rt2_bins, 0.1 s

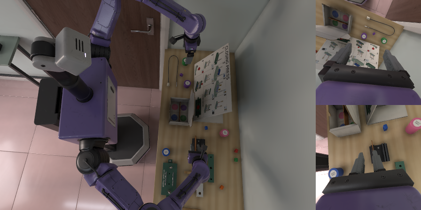R 532 -192 99, 9 63 -77, 99 -15 0, 26. L 506 265 345, 0 0 -100, 0 100 0, 94. Base. Camera 315 -288 1177, 2 32 -95, 100 -7 0

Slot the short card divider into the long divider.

0 130 125 127 128 128 128 183 128 128 128 128 128 128 0 128 128 128
